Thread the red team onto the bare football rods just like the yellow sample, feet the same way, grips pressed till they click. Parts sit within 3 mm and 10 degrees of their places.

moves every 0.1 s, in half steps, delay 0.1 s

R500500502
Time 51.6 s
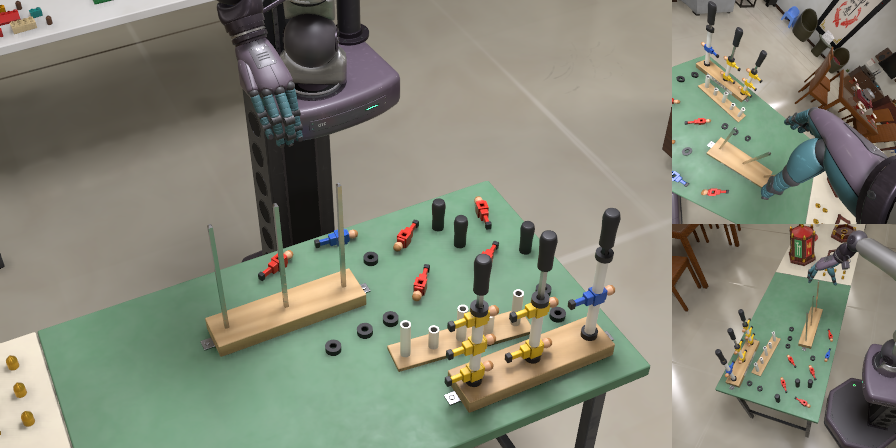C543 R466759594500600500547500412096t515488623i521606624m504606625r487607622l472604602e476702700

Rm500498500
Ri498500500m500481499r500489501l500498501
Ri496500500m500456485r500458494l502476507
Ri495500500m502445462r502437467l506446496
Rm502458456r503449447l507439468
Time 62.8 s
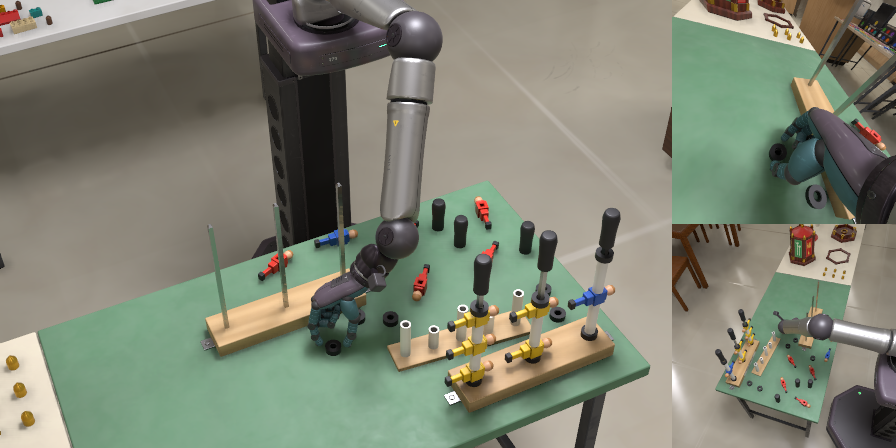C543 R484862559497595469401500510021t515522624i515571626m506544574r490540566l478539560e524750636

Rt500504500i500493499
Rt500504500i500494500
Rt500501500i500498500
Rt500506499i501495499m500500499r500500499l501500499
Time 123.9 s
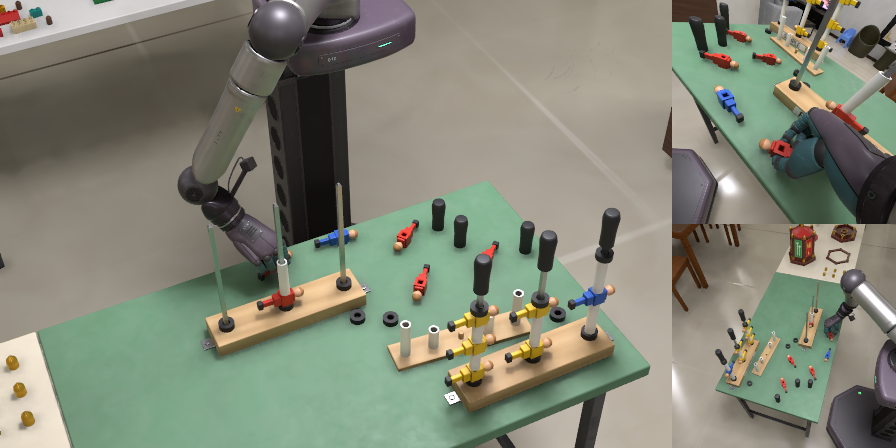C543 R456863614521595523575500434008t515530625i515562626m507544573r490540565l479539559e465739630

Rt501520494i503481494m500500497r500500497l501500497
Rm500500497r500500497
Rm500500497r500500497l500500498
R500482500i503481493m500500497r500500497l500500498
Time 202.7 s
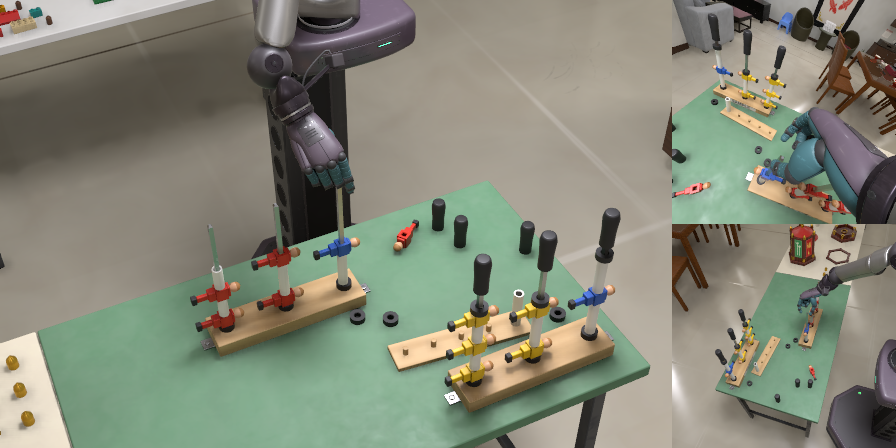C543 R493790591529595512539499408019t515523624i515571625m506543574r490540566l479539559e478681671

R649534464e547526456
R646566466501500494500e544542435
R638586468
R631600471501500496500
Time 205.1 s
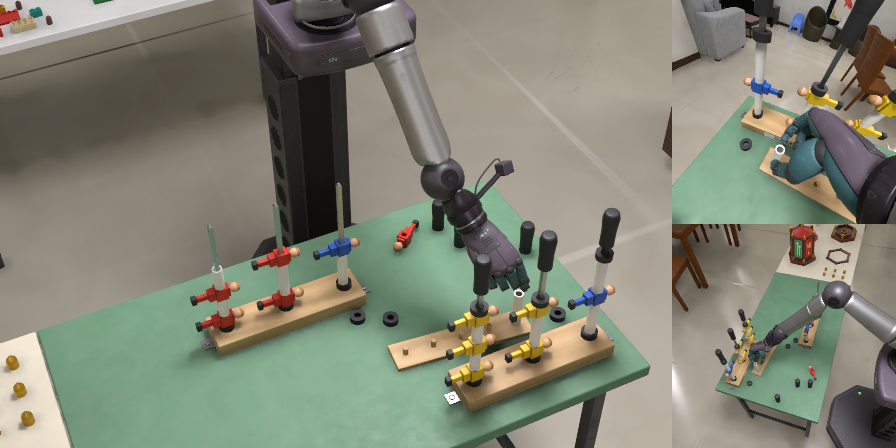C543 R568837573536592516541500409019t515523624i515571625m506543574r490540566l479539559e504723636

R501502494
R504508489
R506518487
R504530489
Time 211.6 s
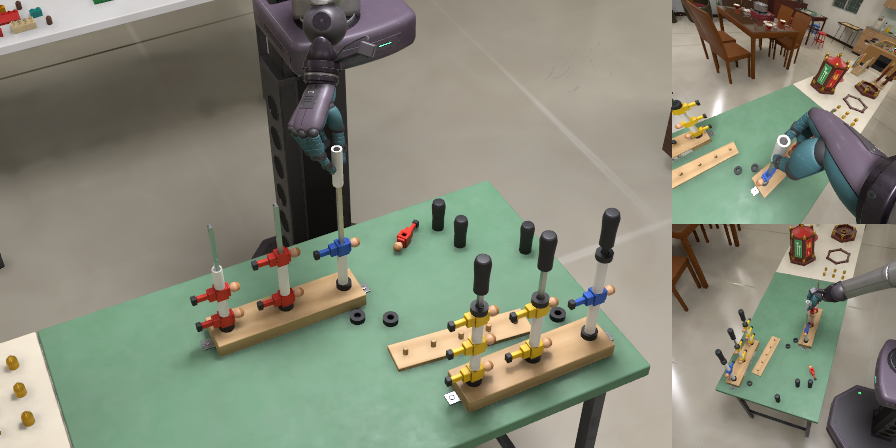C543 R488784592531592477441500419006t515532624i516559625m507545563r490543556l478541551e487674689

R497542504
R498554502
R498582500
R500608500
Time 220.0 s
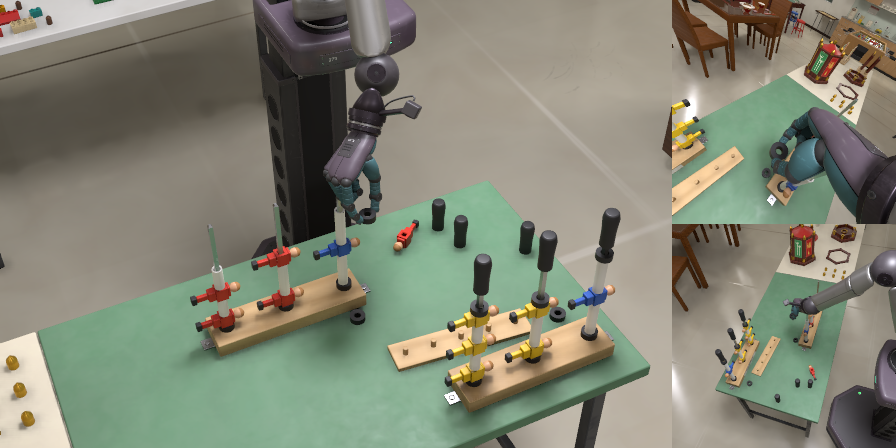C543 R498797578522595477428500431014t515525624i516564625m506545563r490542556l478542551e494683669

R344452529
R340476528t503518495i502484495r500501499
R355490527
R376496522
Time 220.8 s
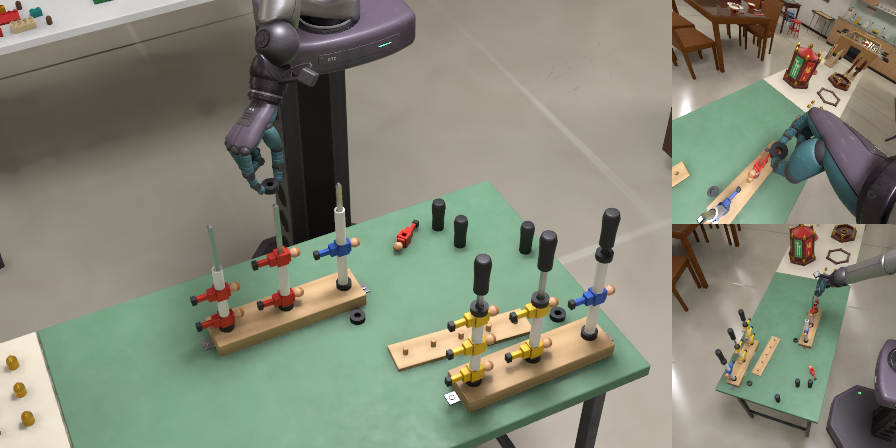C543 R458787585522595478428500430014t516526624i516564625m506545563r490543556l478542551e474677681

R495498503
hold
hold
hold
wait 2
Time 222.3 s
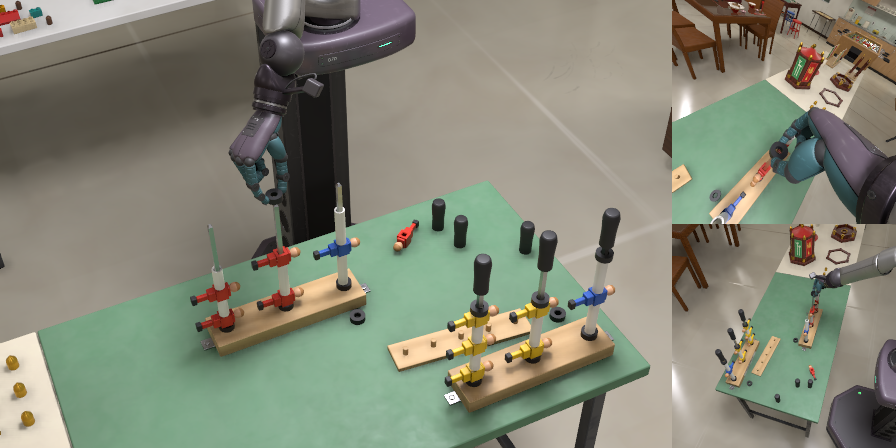C543 R461789581522595478428500430014t516526624i516564625m506545563r490543556l478542551e476679676

R500524502
R500530502
R499542504
R499548504
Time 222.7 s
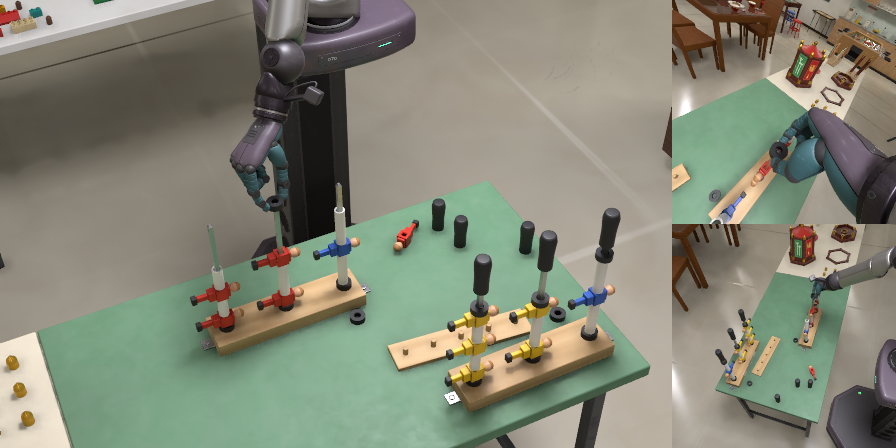C543 R461793581522595477428500430014t516526624i516564625m506545563r490543556l478542551e480681672

R499548504
R499566504
R500592502
R498602502
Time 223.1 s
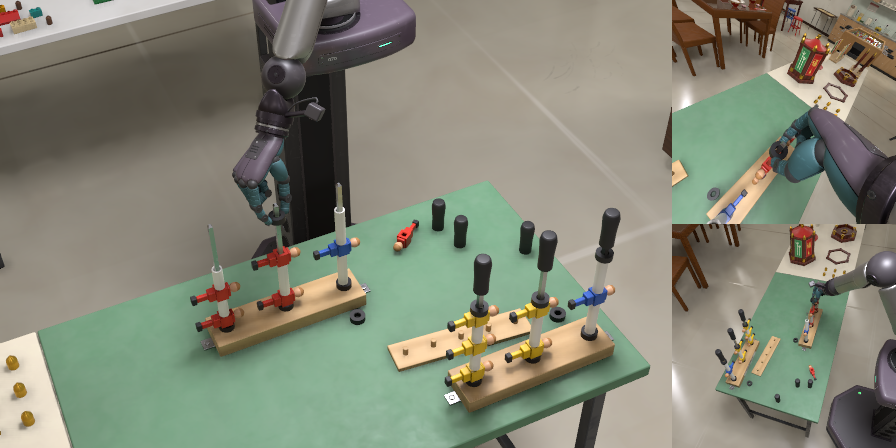C543 R461802581522595478428501430013t516526624i516565626m506545563r490543556l478542551e499688663

R498592500t500514496i502483495
R496566501t500507498i501492498
R496540501t501500500i500501500
R498520502t500498500i500503500
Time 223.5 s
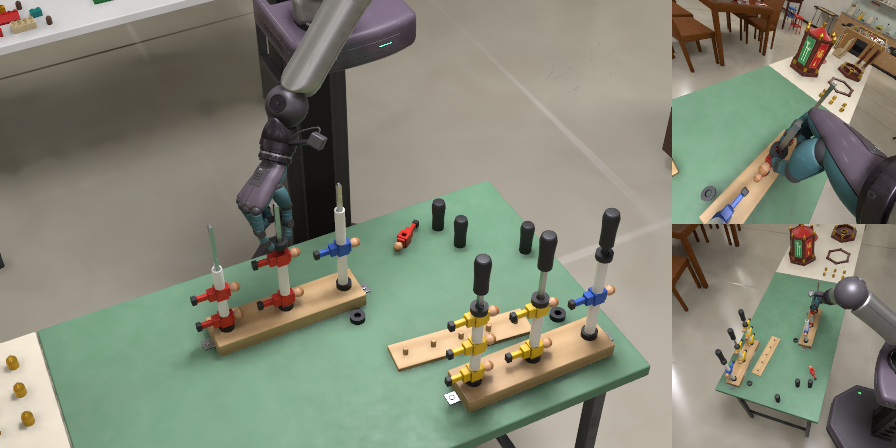C543 R461817581522595478428500430014t516526624i516565626m506545563r490543556l478542551e515705651

Rt500496500i500505500
Rt499491500i500510500m500499504r500499502l500499501
Rm500498507r500498506l501498505
Rt499496500i500505500m500498507r500499505l500498504
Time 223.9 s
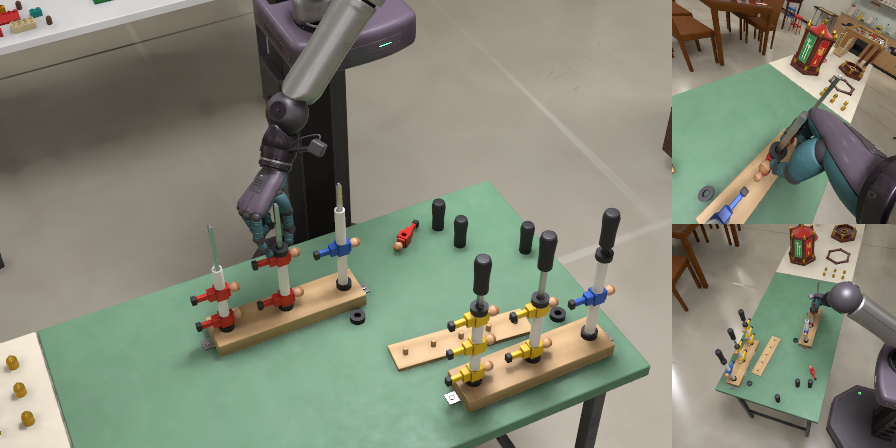C543 R461820581522595478428500430021t516522624i516571626m506545564r490543556l478542551e517708649

Rm500500506r500499503l501498504
R497490504m500501505r500500502l500499504
R492464509r500500502
R482440521r500500502
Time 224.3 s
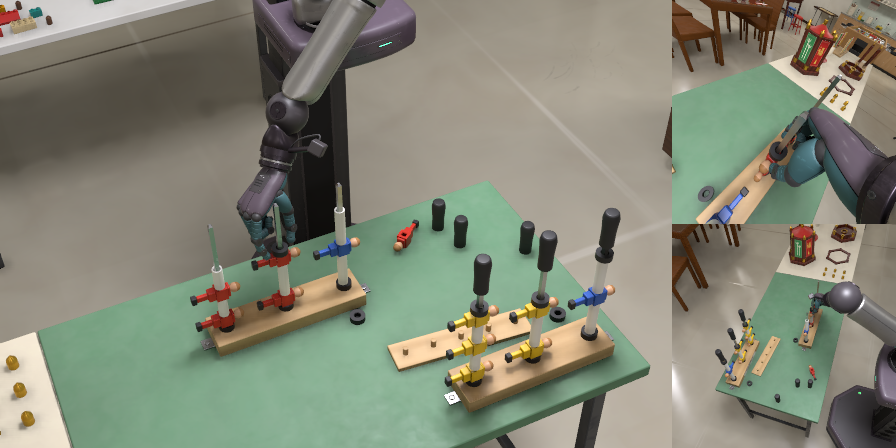C543 R461820581522595478428500430027t515517624i516576626m506543572r490541561l478539556e516708649

R464434544500502500500r500500502l501500502
R464450567500510500500t500501500i500498499r500499503
R501490582500528500500t500506500i500493499m500500499l501500500
R554528585500546500500t500501500i500499500m500499500l500500501
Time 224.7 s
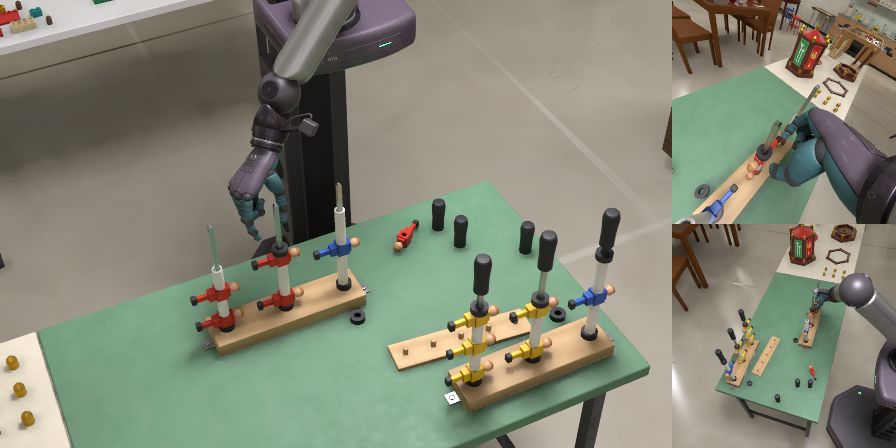C543 R456811586521595477427500432027t515518624i516576626m506544574r490541564l479539559e512699655

R598560585502560500500t500506499i500494499m500500499l500500499
R623576581502568500500t500501500i500499500m500500501l500500501
R632584579500572500500t500508499i500493499m500500499r500500499l500500499e628556570
R634586577500572500500t499499501i499502501m500500501r500500501l500500501e583536556
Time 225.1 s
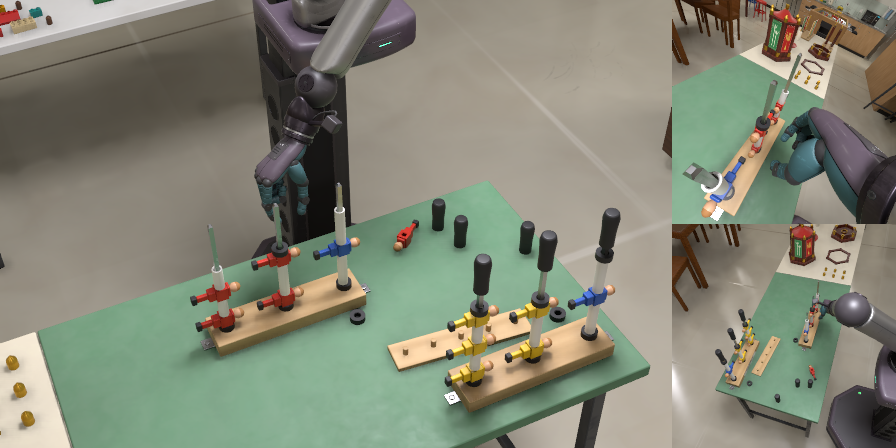C543 R468818599514595472411500455019t515522624i516570625m506544573r490540566l479539559e531704663

R635586573500572502500e536516527
R635586571500572502500r500500501e499506492
R637586572500572502500t500498500e479512460
R638584570500570500500e469526437
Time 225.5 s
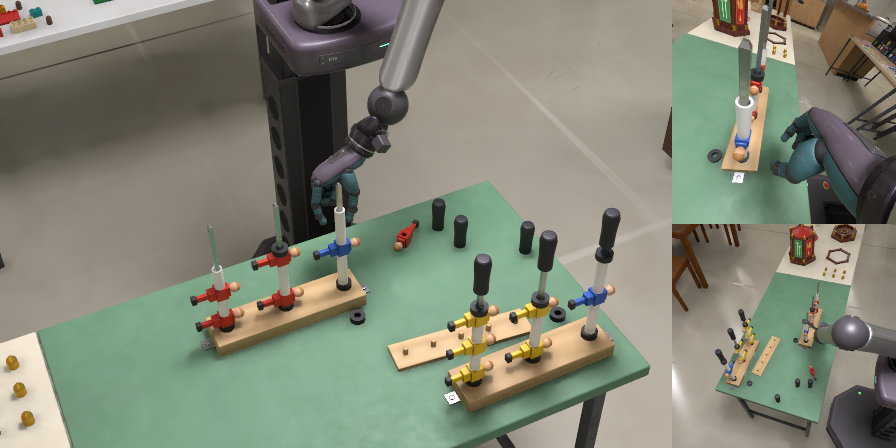C543 R489832610502595469400500494020t515522625i515572626m506543574r490540566l478539560e542709670

R632582567500568498500e467542425
R623574561500564498500e469554423
R604564551500556498500e470558428
R584552542500544498500e473554438
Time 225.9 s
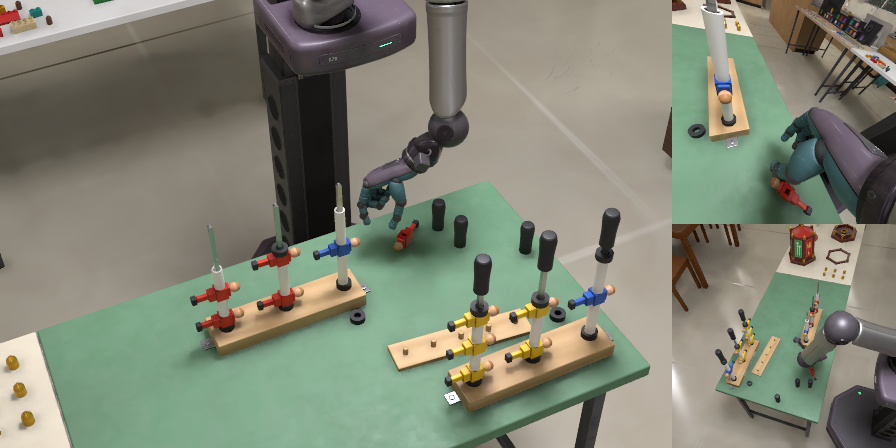C543 R510845621489595470405499531022t515521625i515572626m506543574r490540566l478539560e538715660

R560538529500532498500e476544451
R539524519500522498500e482530466
R521512510e489518482
Re494508491
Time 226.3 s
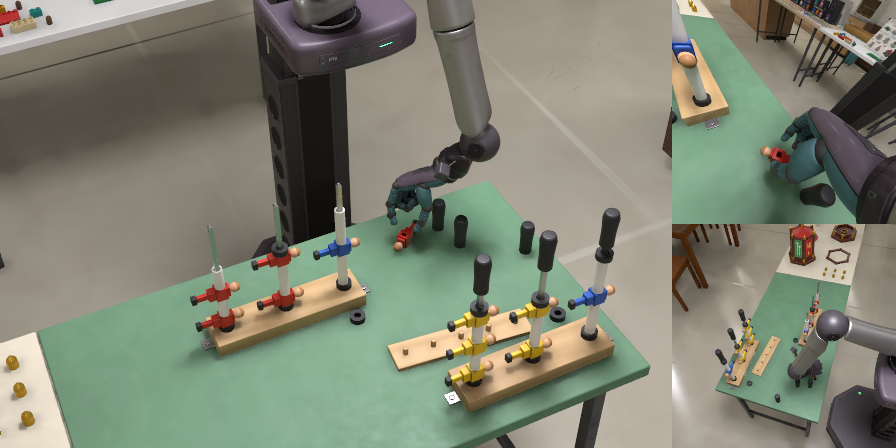C543 R522852627483595473414499551022t515521625i515572626m506543574r490540566l478539560e535722652

hold
R498500500500500498500
R498500500
hold
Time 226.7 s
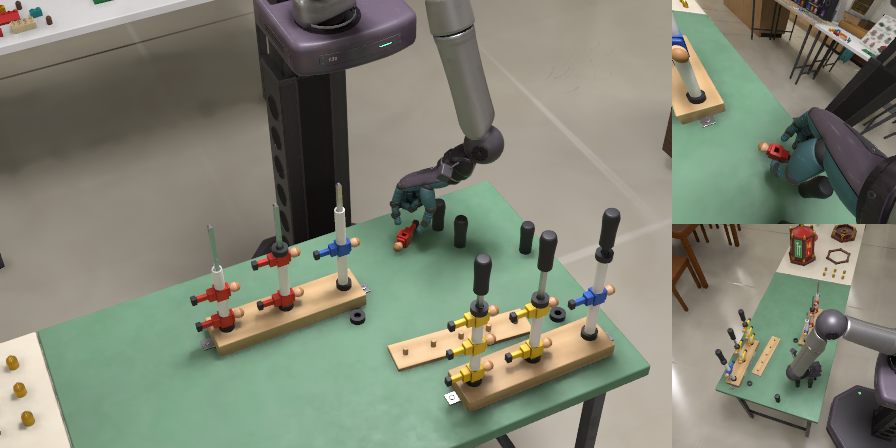C543 R523853628483595473415500553022t515521625i515572626m506543574r490540566l478539560e534723651

R494502501
R489504504500498498500e491502492
R485514505e485510483
R487524506500496498500e486520479
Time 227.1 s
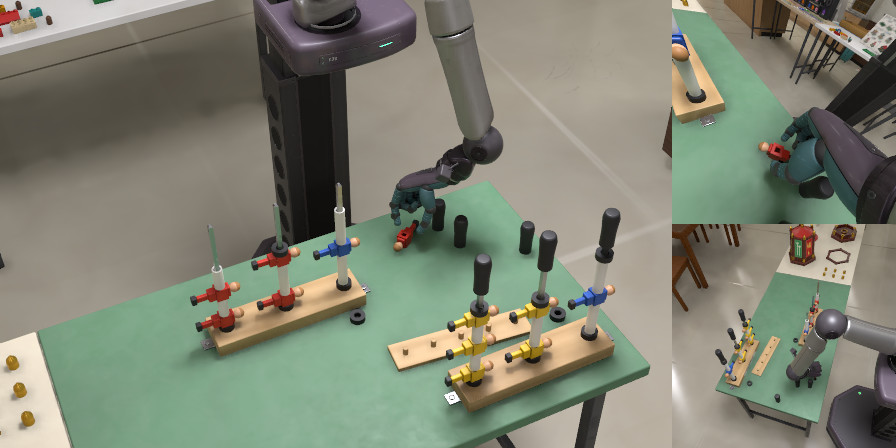C543 R522854628484595473415500552022t515521625i515572626m506543574r490540566l478539560e534723650

R491536504e495532481
R493544503t500503500i500496500e505540485
R498540502t500506500i500494500e508538489
R498530502i500493500e507528493
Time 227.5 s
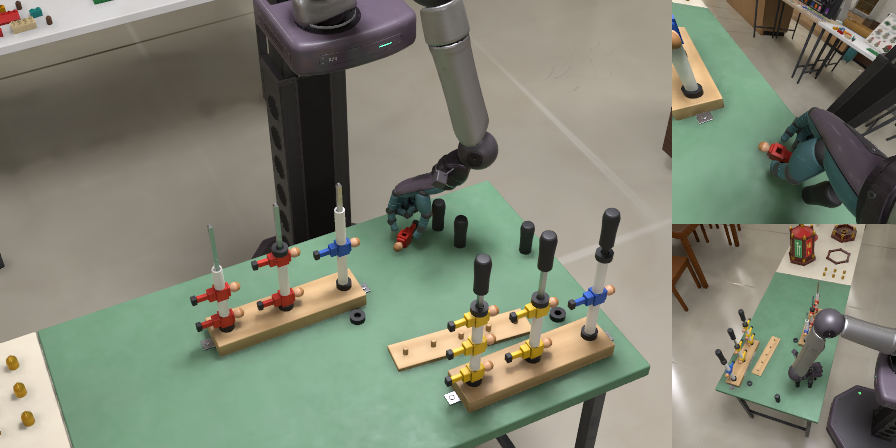C543 R521859628485595473414500551021t515522625i515571626m506543574r490540566l478539560e532727647

R498516500t500505500i500493500
Rt500505500i500493500
R498502500t500505500i501493500
Rt500501499i500497499
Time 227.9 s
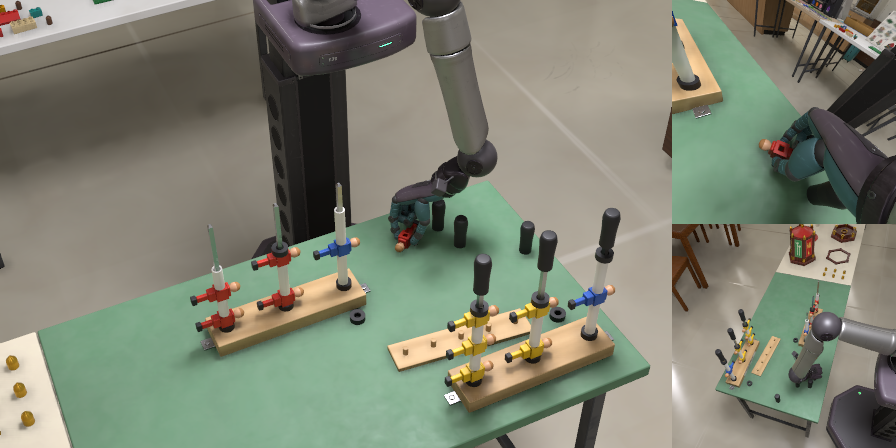C543 R521862628485595473414500551010t515528625i515563626m506543574r490540566l478539560e533731647

Rt501507498i502491497m500500499r500500499l501500499
Rt501514496i502485495m500500497r500500497l501500497
Rt502518495i503483494
Rm500500497r500500497l501500497
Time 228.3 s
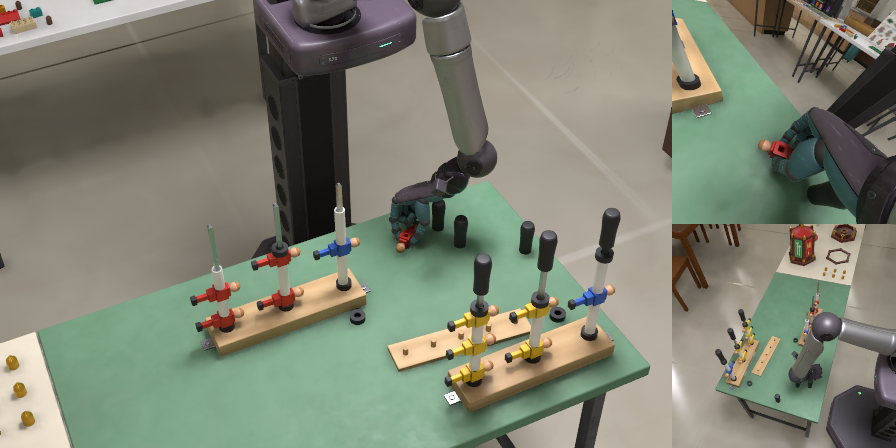C543 R521863628485595473414500551009t515528624i516561626m507544573r490540565l479539559e533731647

Rt502519494i503483494m500500497r500500497l501500497
Rm500500497r500500497
Rm500500497r500500497l500500498
Rt502517495m500500497r500500497l500500498
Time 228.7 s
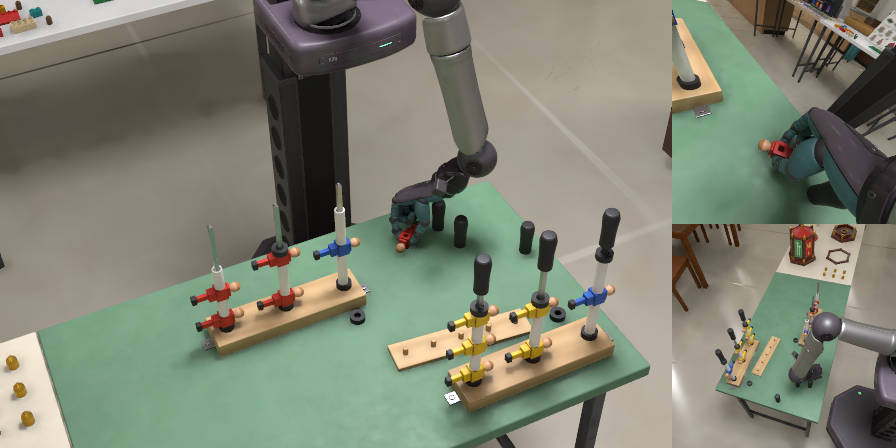C543 R521863628485595473414500551008t515529624i516561626m507544569r490540561l480539555e533731647

R496498501
Rt502518495m500500497r500501498l500501498
hold
Rm500500497r500501498
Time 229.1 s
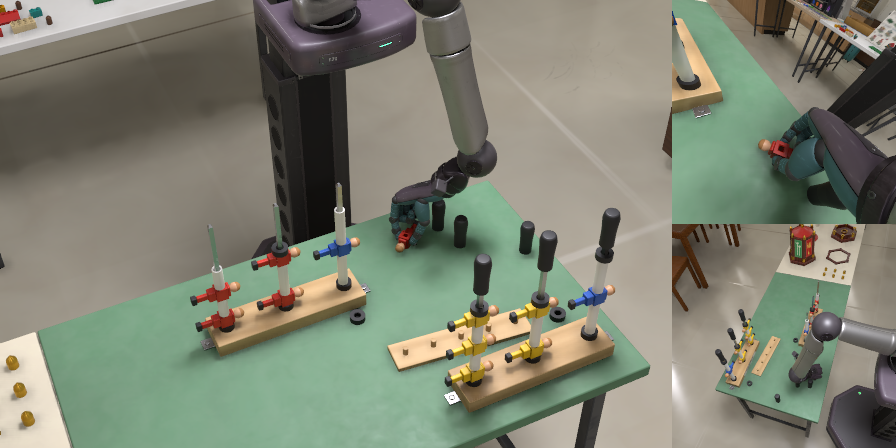C543 R521863629485595473414500551008t515529624i516561626m507544566r490540559l479539553e533731647

R498500500
Rm500501498r499501499l500501499
hold
R496488499
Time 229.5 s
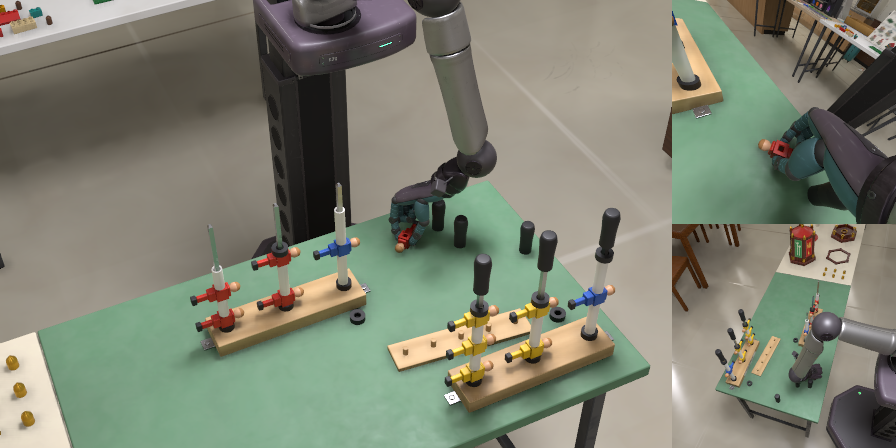C543 R521863628485595473414500551008t515529624i516561626m507545563r490541557l479541552e533731647

R494458499500498500500r500502499l500501499
R486422498500494500500
R467384494500482500500
R441364487500466500500e451370548
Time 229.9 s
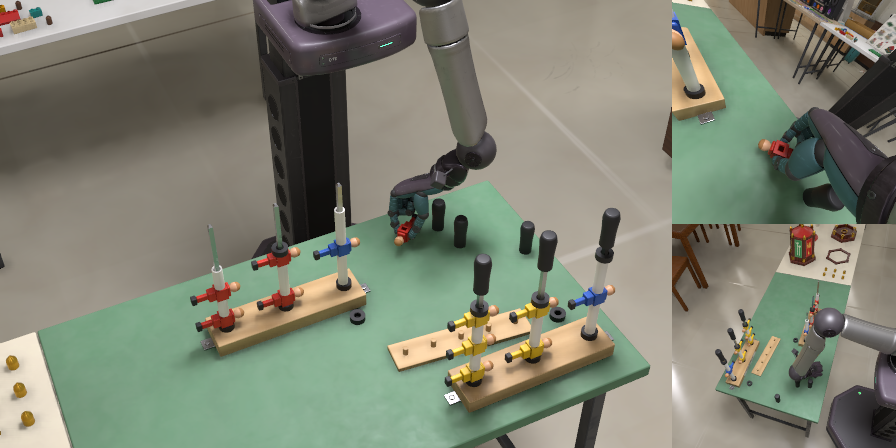C543 R520855628485595473413501549008t515529624i516561626m507545563r490543556l478542551e532726647

R409362477500446500500e440362560
R384372469500432500500e433368567
R368382464500422502500
R360388462500416502500
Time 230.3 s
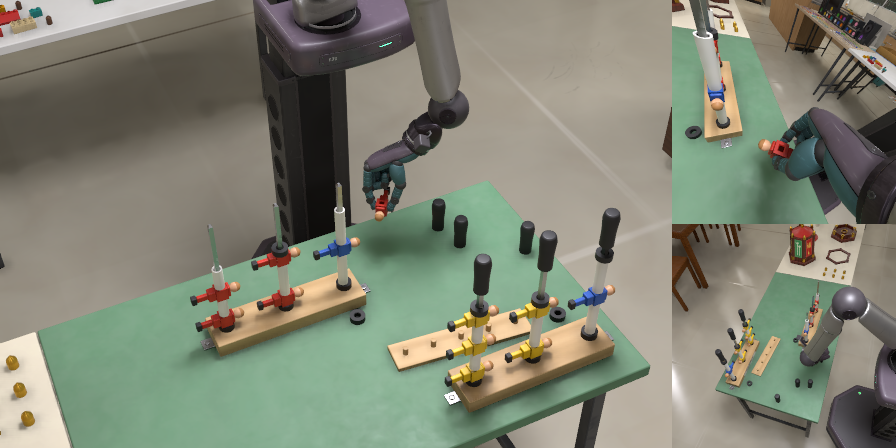C543 R506834623494595470402501522008t515529624i516561626m507545563r490543556l478542551e523705656

R358392462500414502500
R362394465500416500500
R370402468502420500500
R379408472502426500500
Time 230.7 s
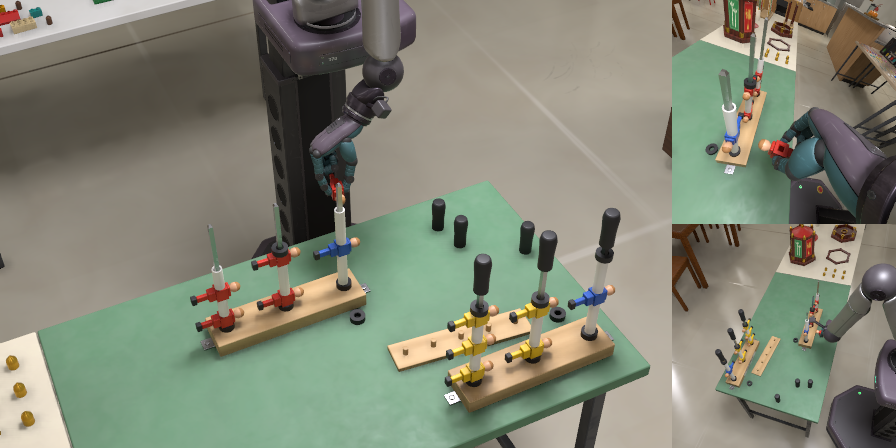C543 R485816616509595470403501475008t515529624i516561626m507545563r490543556l478542551e509687668

R394422477500436502500
R414436482500448502500
R428446485500456502500
R436450484500460502500
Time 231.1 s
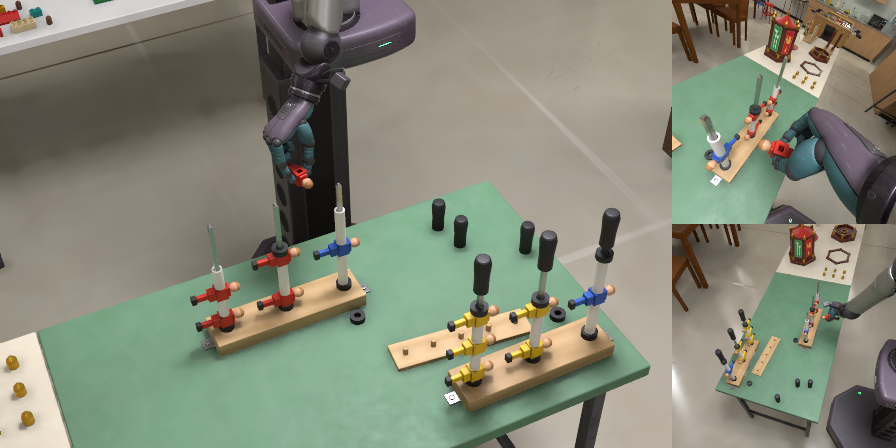C543 R469804613518595475418501443008t515529624i516561626m507545563r490543556l478542551e493677680

R440454483500462500500
R444458482500466500500
R450462483500470500500
R455468482500472502500
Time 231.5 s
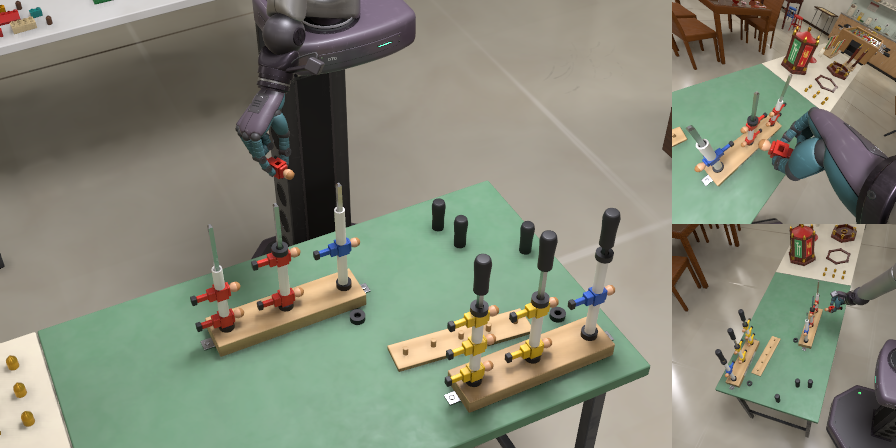C543 R460798610523595480431501428008t515529624i516561626m507545563r490543556l478542551e480674686

R457468482498472502500
R457470480498472500500
R457470482500472500500
R454468475500468500500
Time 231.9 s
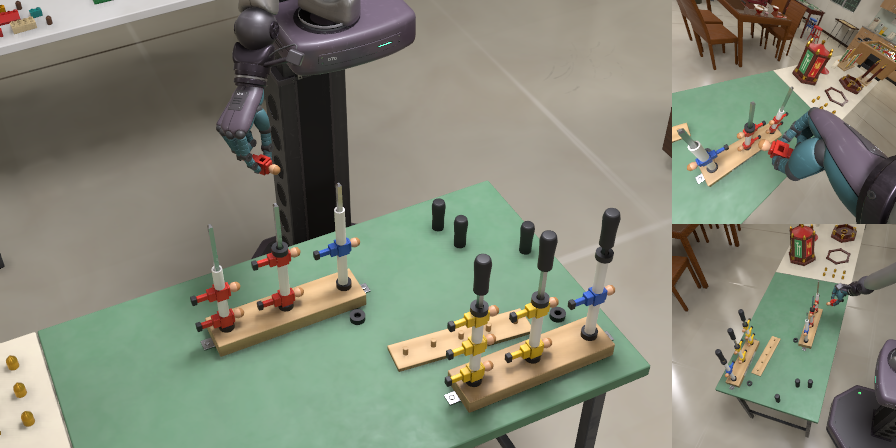C543 R453793607525595484443501418008t515529624i516561626m507545563r490543556l478542551e466675692

R445464457500458500500
R434458437498446500500e337568535
R426456417496434499500e324596519
R424460391496424499500e325630480
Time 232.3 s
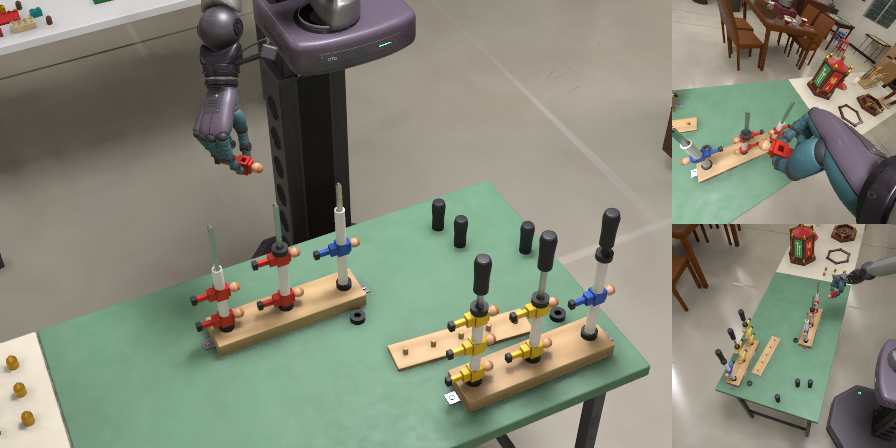C543 R445788600528596491465502406008t515529624i516561626m507545563r490543556l478542551e446680698

R428470369496416497500e341658435
R438486359498418498500e377670392
R450498361498424500500
R463506379500436500500
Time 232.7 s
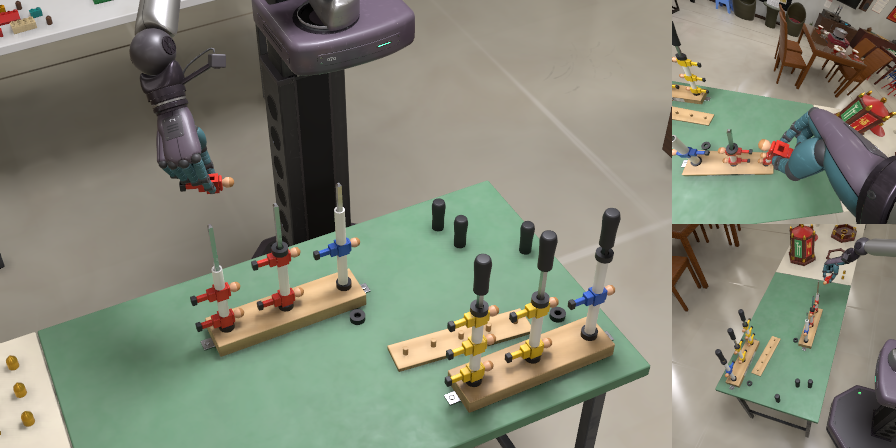C543 R434783579530595503510501400008t515529624i516561626m507545563r490543556l478542551e420702691

R473508402500448500500
R482504432500464500500
R488502455498476500500
R494500479
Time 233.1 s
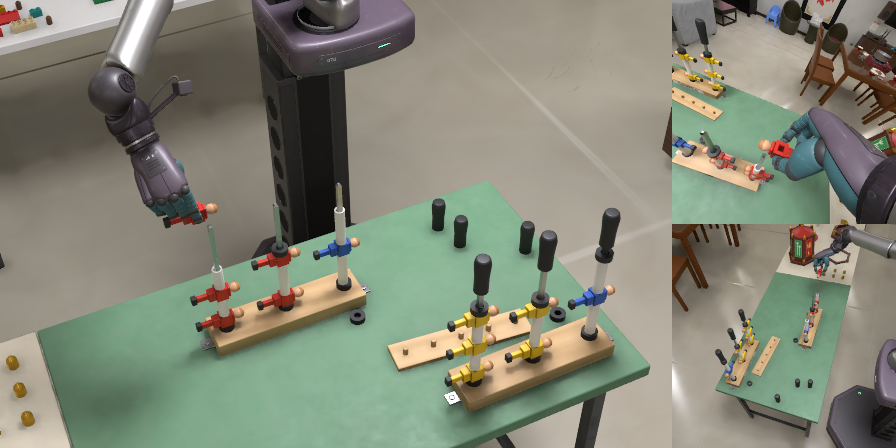C543 R429784564528595512537501407008t515529624i516561626m507545563r490543556l478542551e417723670

hold
hold
hold
hold
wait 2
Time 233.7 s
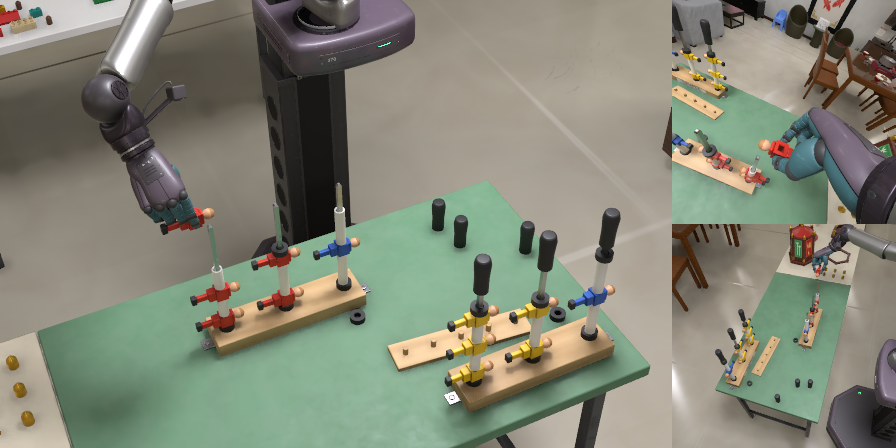C543 R429785562528595512540500409008t515529624i516561626m507545563r490543556l478542551e418727665

hold
R503498505
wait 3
R503496505
R513498517500502500500
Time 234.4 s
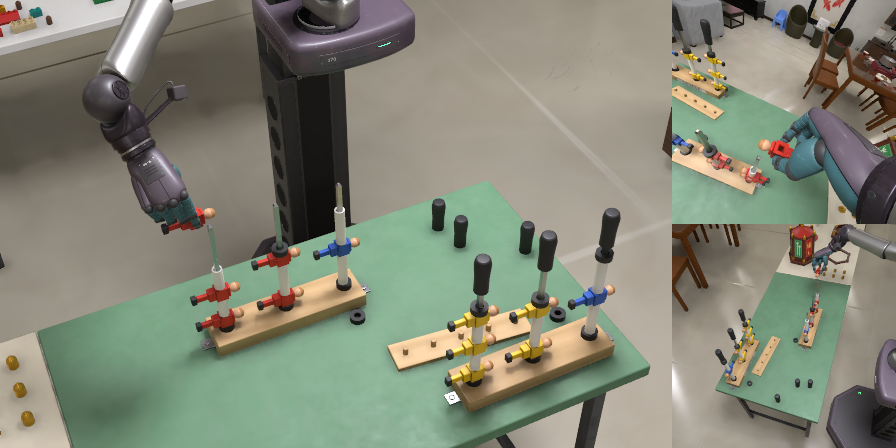C543 R429785562528595512540500409008t515529624i516561626m507545563r490543556l478542551e418726665

R525502529500504500500t503518495
R530508536500506500500
R526514533
R518518524500504500500
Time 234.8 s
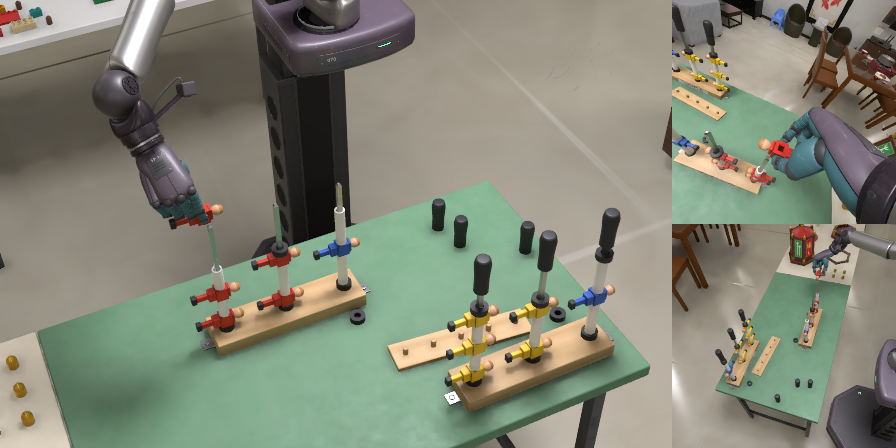C543 R433785565528595512539500408008t516529624i516561626m507545563r490543556l478542551e417723669

R510520514
R505520507
R501520504
R502522502
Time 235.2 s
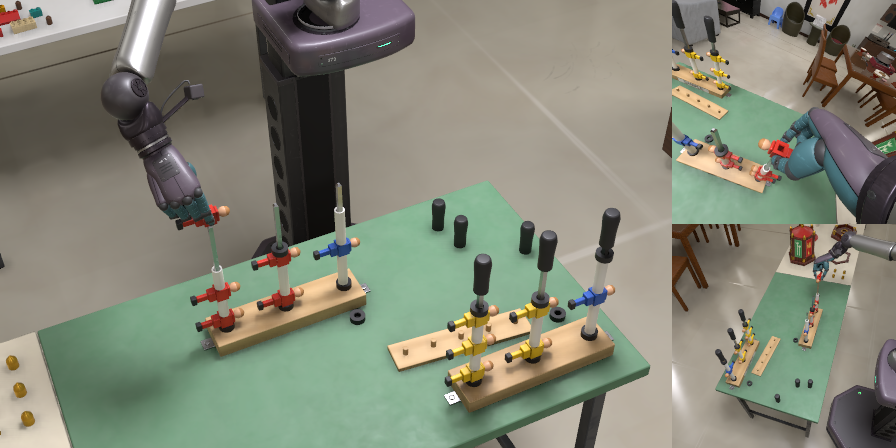C543 R434789567529595512537500407008t516529625i516561626m507545563r490543556l478542551e416722672

R502526502
R502546502
R502568502
R502596502e484552489
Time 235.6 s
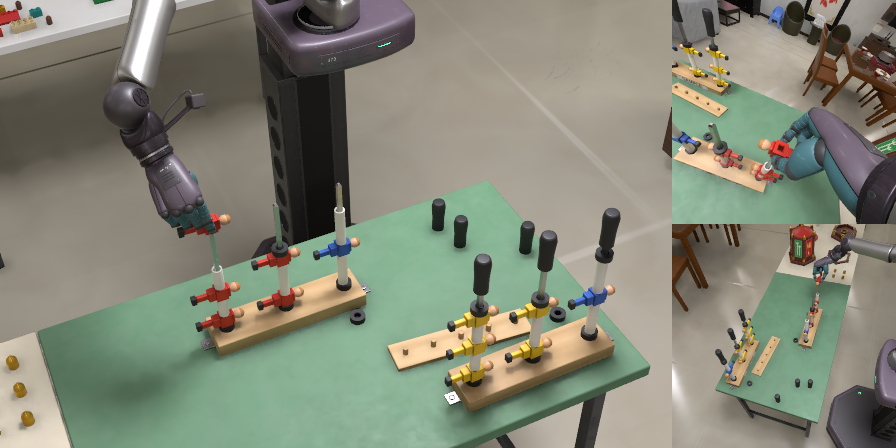C543 R434794567528595512537500407008t516529624i516561626m507545563r490543556l478542551e415724671

R502610502e482564487
R501604504
R501584504t501514496i502487496
R501554504500500502500t500505499i500496499
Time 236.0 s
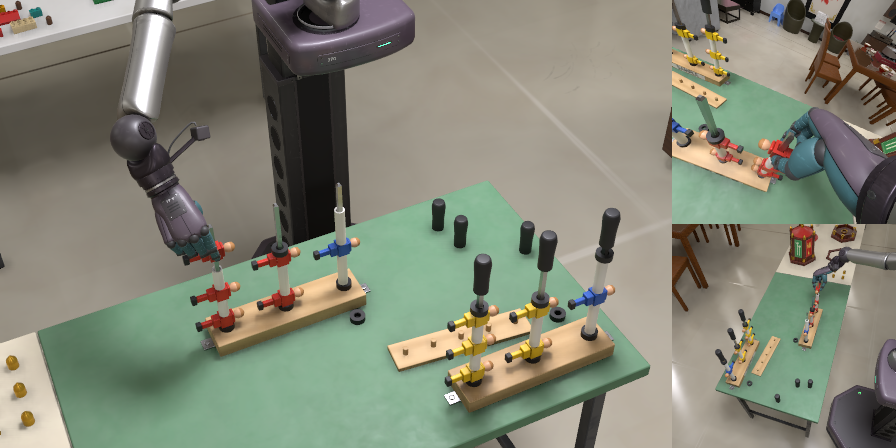C543 R434811567529595512537500407008t516529625i516561626m507545563r490543556l478542551e413733669

R502530502t500499500i500501500
Rt501497500i500503500
Rt500495500i500504500
Rt500490499i500511499m500499505r500498504l500498504
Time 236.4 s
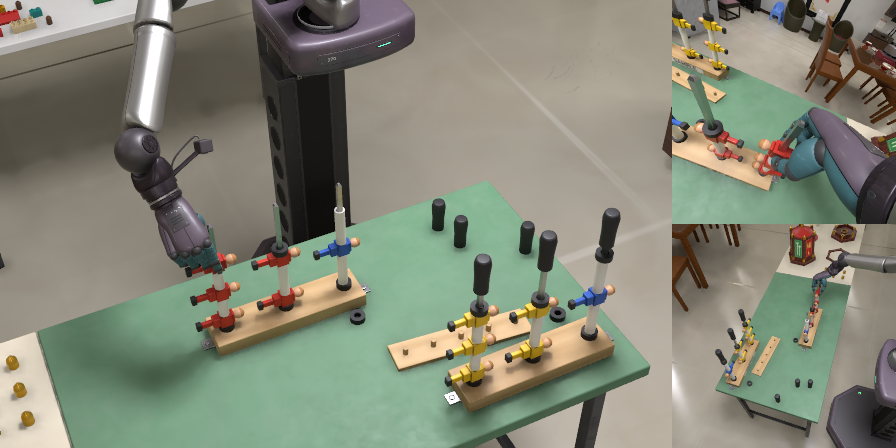C543 R434817567528595512537501407012t516527625i516564626m507545563r490543556l478542551e412737668

Rt499494500i499508500m500499504r500499504l500499503
Rt499498500m500499508r500498507l501498506
Ri500501500m499500506l501499503
R502480502t499497500i500503500m499500506r500500504l500500502
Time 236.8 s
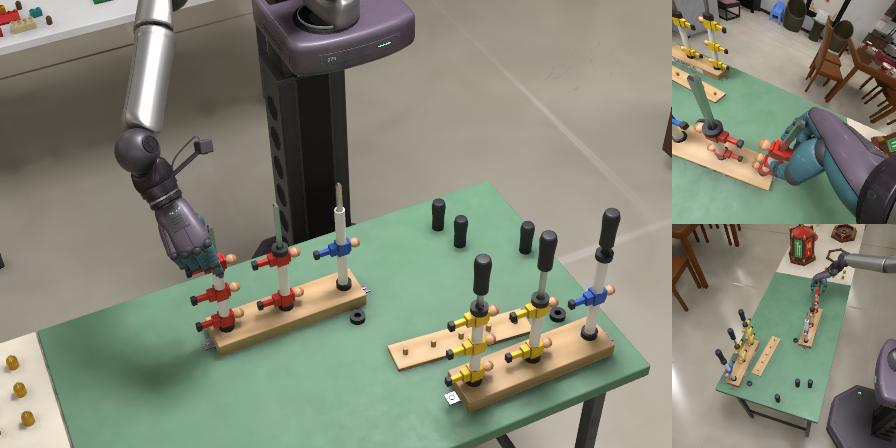C543 R434817567528595512537501407022t515521624i515572626m507544569r490541562l478540556e412737668

R502446502t500497500m500500502r500500502l500500502
R502402502m500500502r500500502
R501364504
R521354506500502500500r500500501l501500502
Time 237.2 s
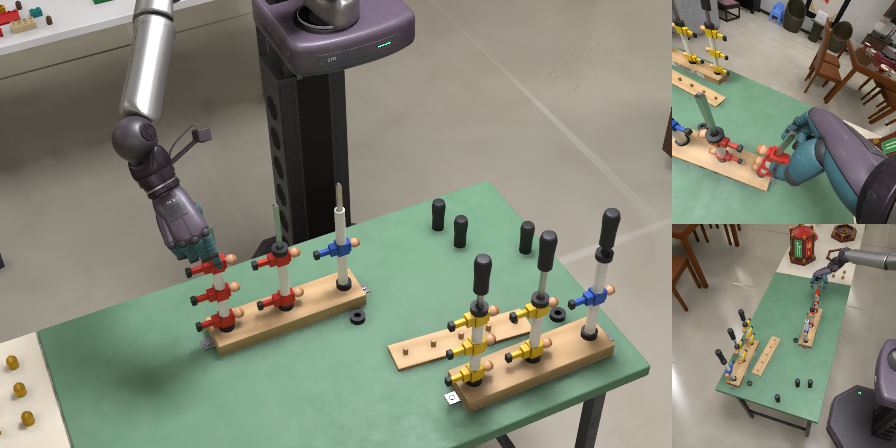C543 R434808567528595512537501407026t515518624i515575626m506544573r490540565l478539558e413733669

R553368508500508500500m500500501r500500501e526414525
R598402510500514500500
R634442512500520500500
R660476513500524500500
